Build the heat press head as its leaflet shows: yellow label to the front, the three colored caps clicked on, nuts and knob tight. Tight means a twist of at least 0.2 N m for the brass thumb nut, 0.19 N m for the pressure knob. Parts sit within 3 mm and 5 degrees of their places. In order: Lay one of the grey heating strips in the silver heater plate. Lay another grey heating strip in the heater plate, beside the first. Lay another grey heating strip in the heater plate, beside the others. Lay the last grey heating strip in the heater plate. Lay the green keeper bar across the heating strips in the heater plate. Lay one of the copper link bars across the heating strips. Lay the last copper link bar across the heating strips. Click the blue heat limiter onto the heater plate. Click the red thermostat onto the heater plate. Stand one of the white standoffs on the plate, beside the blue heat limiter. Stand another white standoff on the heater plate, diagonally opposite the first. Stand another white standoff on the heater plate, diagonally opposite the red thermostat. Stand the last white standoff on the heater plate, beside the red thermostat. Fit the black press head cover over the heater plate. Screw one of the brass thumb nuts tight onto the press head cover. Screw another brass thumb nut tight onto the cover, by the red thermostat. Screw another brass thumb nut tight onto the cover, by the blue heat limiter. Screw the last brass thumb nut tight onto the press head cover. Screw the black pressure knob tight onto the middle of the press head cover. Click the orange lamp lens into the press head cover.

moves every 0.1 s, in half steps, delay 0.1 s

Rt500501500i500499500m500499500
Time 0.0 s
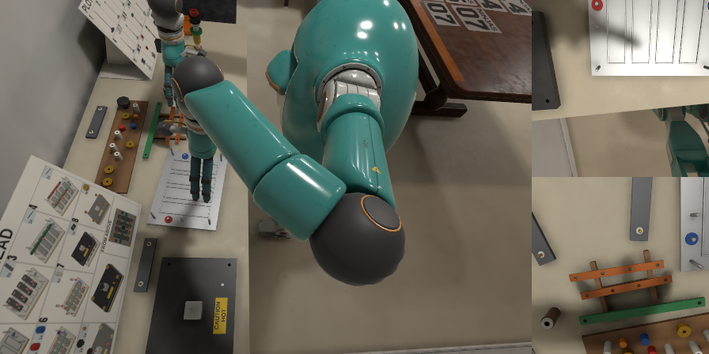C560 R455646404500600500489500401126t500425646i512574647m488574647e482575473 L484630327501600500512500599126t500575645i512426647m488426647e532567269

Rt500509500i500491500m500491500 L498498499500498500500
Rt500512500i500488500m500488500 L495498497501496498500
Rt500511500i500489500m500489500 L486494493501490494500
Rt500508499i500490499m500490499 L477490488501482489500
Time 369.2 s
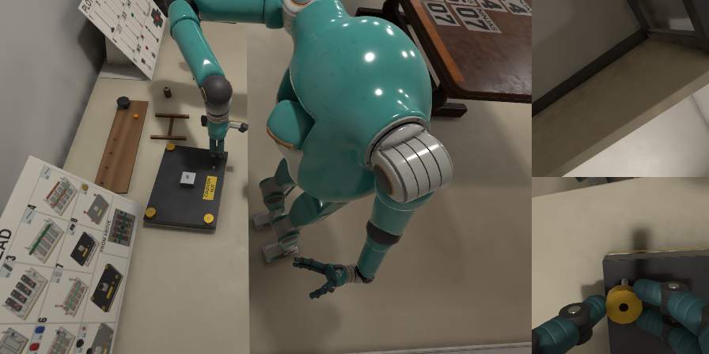C560 R484677372499600500493500400018t500482646i512517647m488518646e456606440 L561734287402484487520442421126t500575645i512426647m488426647e604672310

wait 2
R504502497
R506504497
R506504497
R503504499
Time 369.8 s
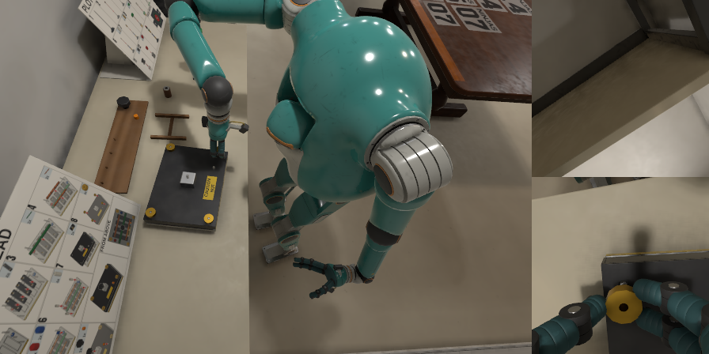C560 R485677372499600500493500400018t500482646i512517647m488518646e456607439 L561734287402484487520442421126t500575645i512426647m488426647e604672310

R502506501
R500506500
R500508500
R500510500
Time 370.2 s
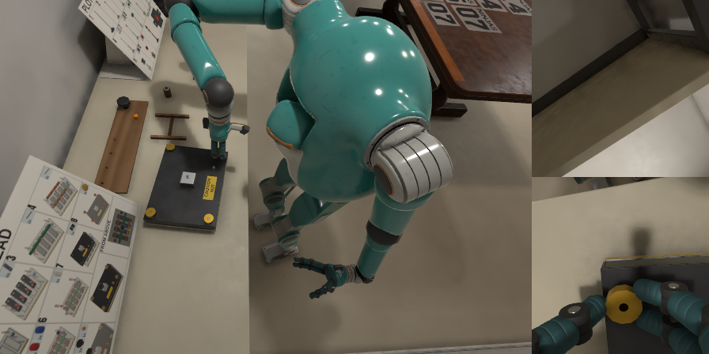C560 R485678371499600500493500400018t500482646i512517647m488518646e456608439 L561734287402484487520442421126t500575645i512426647m488426647e604672310

R500512500
R500514500
hold
Ri500498499m500499500
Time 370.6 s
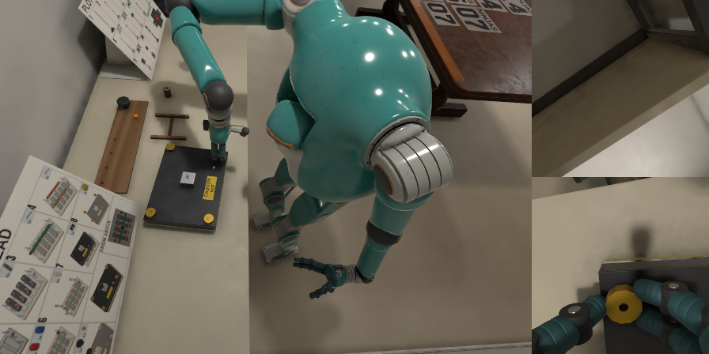C560 R486681371499600500493500400018t500482646i512517646m488518646e456609439 L561734287402484487520442421126t500575645i512426647m488426647e604672310

Rt500505498i500497499
Rt500506498m500498500
R500502500500502500500t500507498i500496499m500497500
R498502499500518500500i500495499m500496499
R498502499500538500500
R498502499500570500500t500506498i500496499m500497499
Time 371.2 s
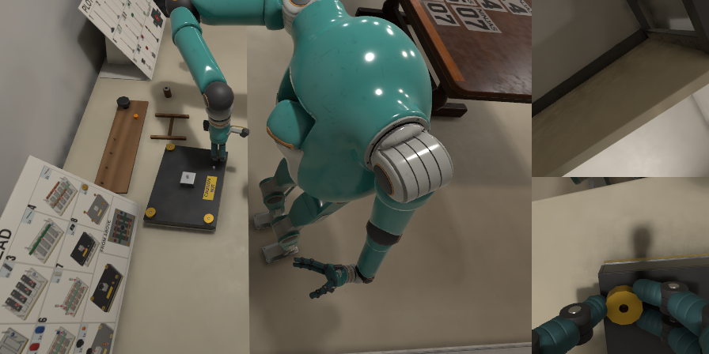C560 R486681371500600500488500401017t500483645i512517646m488518646e456610439 L561734287402484487520442421126t500575645i512426647m488426647e604672310

R498502499500598500500t500505498i500497499
R498502499500610500500t500504498m500498499
R498502499502612501500i500498500m500499500
R498502499502612501500
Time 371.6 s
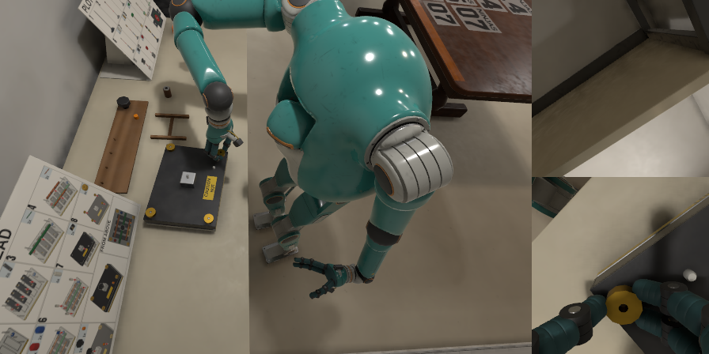C560 R486681371501600500431501427017t500483645i512517646m488518646e458615440 L562734287402484487520442421126t500575645i512426647m488426647e604672310

R498502499501614503500t500507498i500496499m500497499
R497500501501614503500t500508498i500495499m500496499
R496500500500614500500
R496502500500612500500
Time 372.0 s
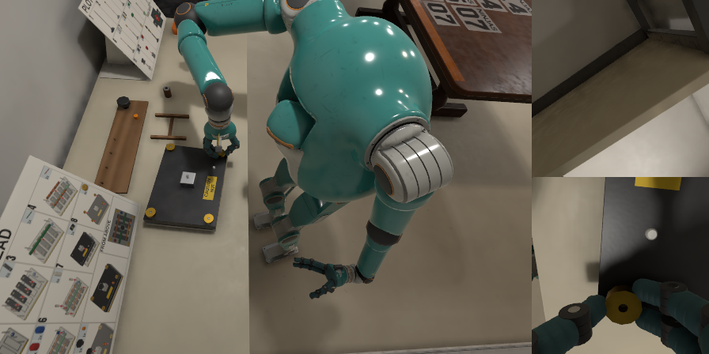C560 R486681371500600500400500502017t500483645i512517646m488518646e460621441 L561734286402484487520442421126t500575645i512426647m488426647e604672310

R497502501501612503500t500506498i500497499m500498500
R496500503502612501500t500505498i500498499m500499500
R496500503502612501500t500504499i500499500m500501500
R496502503502612501500t500503499e512520504
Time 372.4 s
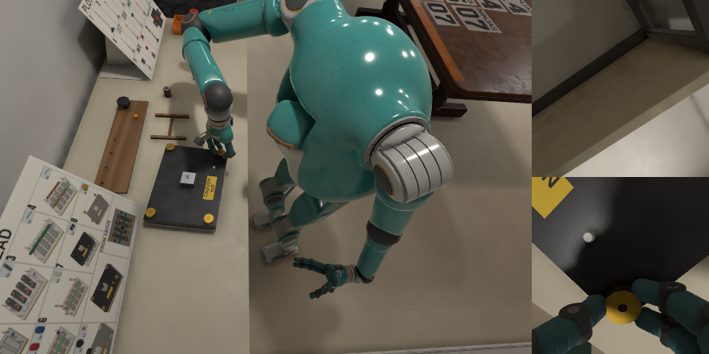C560 R486681371501600500442501582018t500482646i512516646m488517646e464630443 L561734286402484487520442421126t500575645i512426647m488426647e604672310

R498502504502612501500i500501500e505510503
R498500504502612501500e501502503
R498500504502612501500i500500499e503504504
R498500504501612503500t500505498i500498499m500498499e501500503
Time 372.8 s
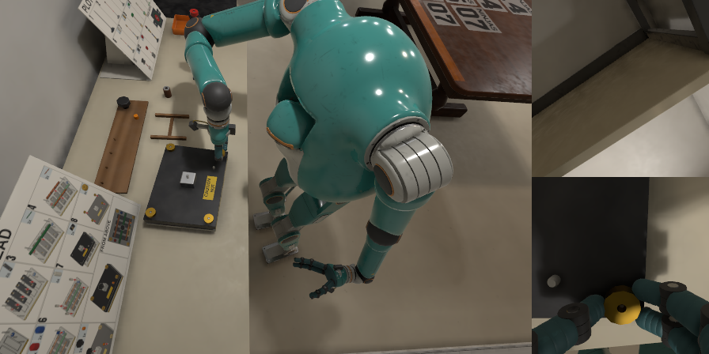C560 R485681371501600499522500598019t500481646i512517647m488518646e465631443 L561734286402484487520442421126t500575645i512426647m488426647e604672310

R500502504502612501500t500507498i500497499m500497499e503504504
R500500504500612500500t500508497i500496499m500496499e501502503
R500500504500612500500t500509497i500496499m500496499e501502503
R501500503502612501500e497494501
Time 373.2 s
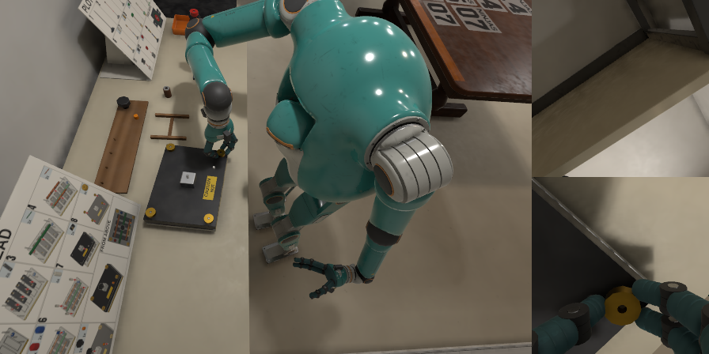C560 R485681371500600499581500558018t500482646i512516646m488518646e465632443 L561734286402484487520442421126t500575645i512426647m488426647e604672310

R501500503502612501500t500508497e498496499
R501500503500612500500e497496501
R503500504500610500500t500506498i500497499
R502500501500598500500
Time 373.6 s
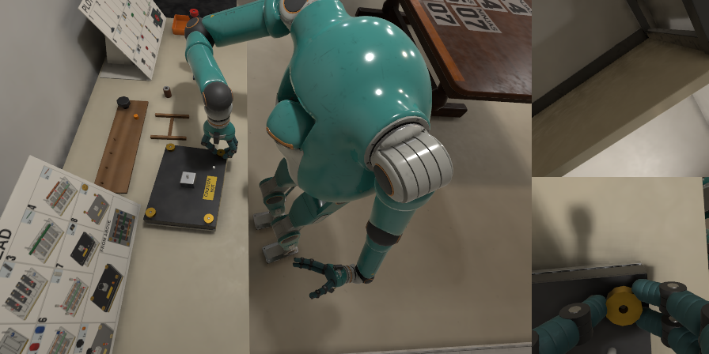C560 R485681371499600499598500479017t500483645i512516646m488518646e465631443 L561734286402484487520442421126t500575645i512426647m488426647e604672310

R502500501500578500500m500496499
R502500501500546500500t500505498m500497499
Ri500498499
hold
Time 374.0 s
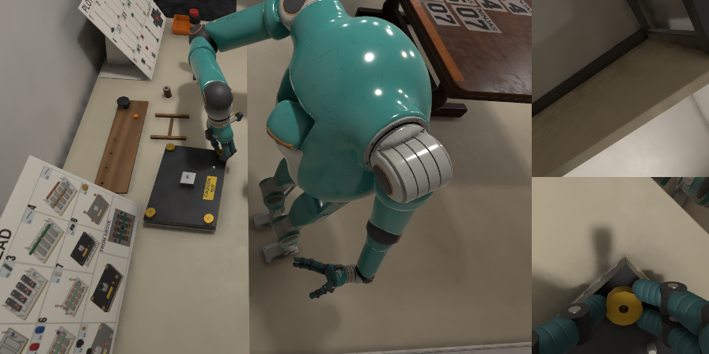C560 R485681371500600500571500429017t500483645i512517646m488518646e467636443 L561734286402484487520442421126t500575645i512426647m488426647e605672310

R500500500500500500500
Rt500504499i500498500
R500500500500498500500t500501500i500499500m500499500
R500500500500492500500t500499500i500501500m500501500
R500500500500478500500t500498500i500502500m500502500
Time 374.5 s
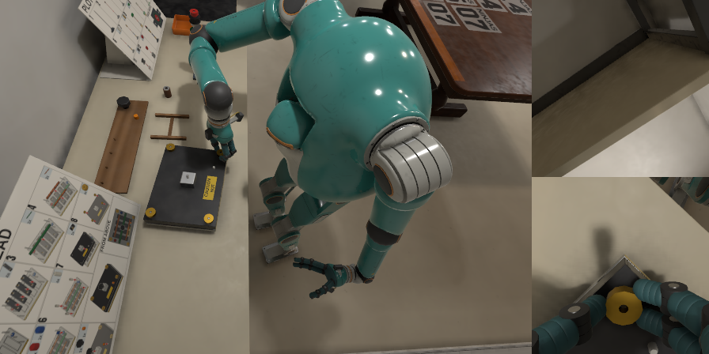C560 R485681371500600500571500429018t500482646i512517646m488518646e468636443 L561734287402484487520442421126t500575645i512426647m488426647e605672310

R500500500500460500500t500497500i500504500m500504500e489478499
R500500500500430500500t500496500i500504500m500504500
R498500499500402500500
R500500500501390498500t500497500i500502500m500501500
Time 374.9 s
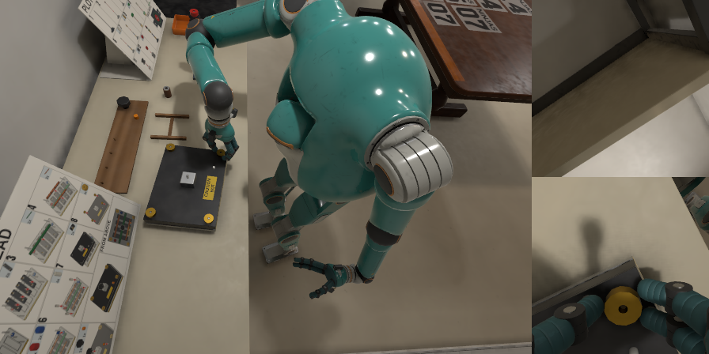C560 R485681371499600500593500463026t500478646i512521646m488522646e465632443 L561734287402484487520442421126t500575645i512426647m488426647e604672310

R498498499500388500500
R498500499500386500500i500501500
R500500500500386500500
R500500500501386498500e484462496
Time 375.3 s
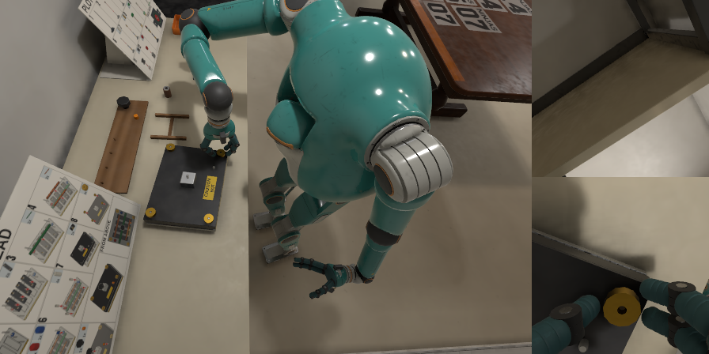C560 R485681371499600500584501554029t500476646i512522646m488523646e461623442 L561734287402484487520442421126t500575645i512426647m488426647e604672310

R500500500501386498500
R501500498498386499500
R501500498498386499500
R500500500500386500500
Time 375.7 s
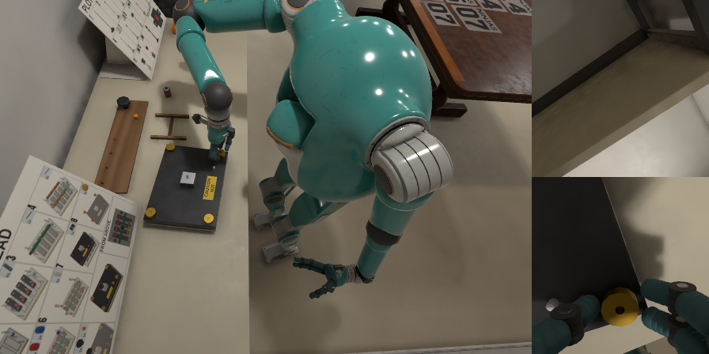C560 R485681371500600499514501599029t500476646i512523646m488523646e458616441 L561734287402484487520442421126t500575645i512426647m488426647e604672310

R500500500500388500500e489466490
R502500501501388498500
R500500500501386498500
R500500500500386500500
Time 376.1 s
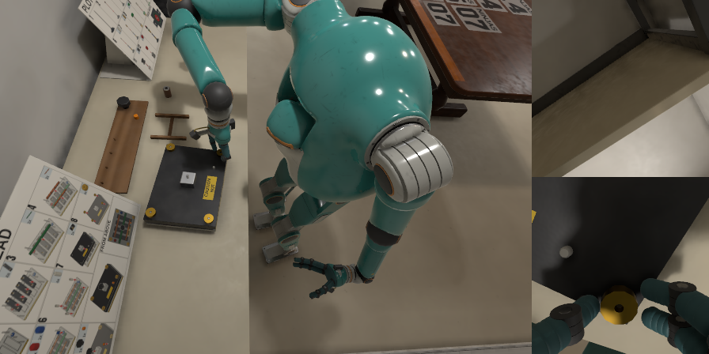C560 R485681371500600500444500583029t500476646i512523646m488523646e457611439 L561734287402484487520442421126t500575645i512426647m488426647e604672310

R500498500498386499500
R502500501498386499500
R501500503500388500500e492470489
R500500500500386500500
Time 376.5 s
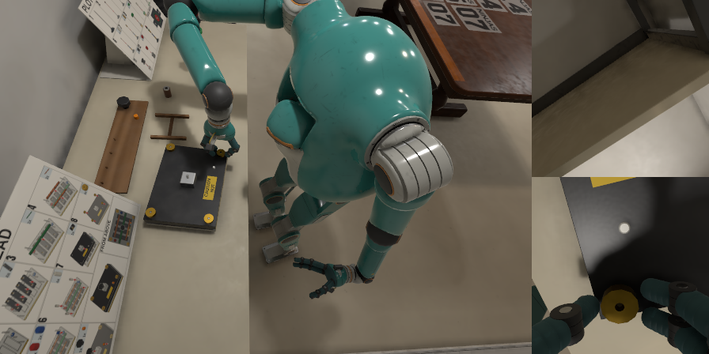C560 R485681371500600500400500502029t500476646i512523646m488523646e455604437 L561734286402484487520442421126t500575645i512426647m488426647e604672310

R500500500501386498500
R500500500500386500500
R499500502500388500500e498470490
R500500500500388500500
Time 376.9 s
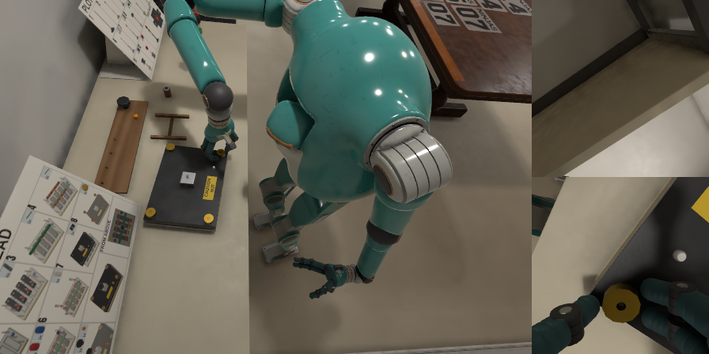C560 R485681371500600500425500433029t500476646i512523646m488523646e454600436 L561734287402484487520442421126t500575645i512426647m488426647e605672310

R498500499501388498500
R500502500501400498500
R498498499498418499500
R499500502500452500500
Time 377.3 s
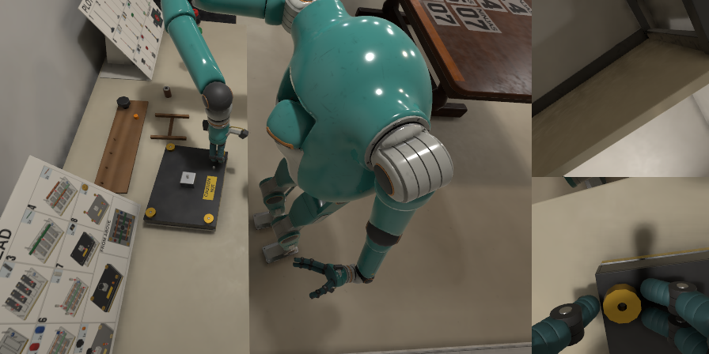C560 R485681371500600500500500400029t500476646i512523646m488523646e454594433 L561734287402484487520442421126t500575645i512426647m488426647e604672309

hold
R500500500
hold
Rt500505500i500496500m500496500
Ri500495500
